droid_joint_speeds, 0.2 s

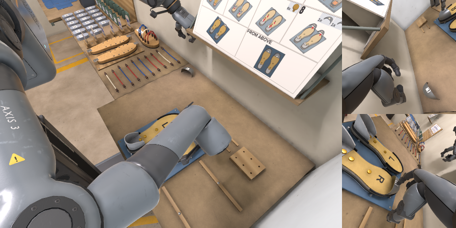R joints -1 77 -32 111 97 -38 -80, 423 -337 942, 25 -8 -96, 12 99 -5, 53, tips 16 -1 124, 28 93 125, 6 44 74, -13 40 66. L joints 64 50 -79 90 78 -32 -18, 650 79 1058, 21 5 -98, -37 93 -3, 12, tips 17 -26 107, 26 -66 109, 6 -44 75, -13 -40 66. Torso joints 861. Base. Camera 199 -577 1529, 27 54 -79, 86 -51 -6

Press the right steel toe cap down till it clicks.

[0.00, 0.00, 0.00, -0.01, 0.01, 0.00, -0.01, 0.44, 0.000, 0.000, 0.000, 0.000, 0.000, 0.000, 0.000, 0.000, 0.000, 0.000, 0.000, 0.000, 0.00, -0.01, 0.00, -0.01, 0.00, 0.00, 0.00, 0.87, 0.000, 0.005, 0.010, 0.000, -0.008, 0.015, 0.000, 0.000, 0.000, 0.000, 0.000, 0.000, 0.000, 0.000, 0.000, 0.00]
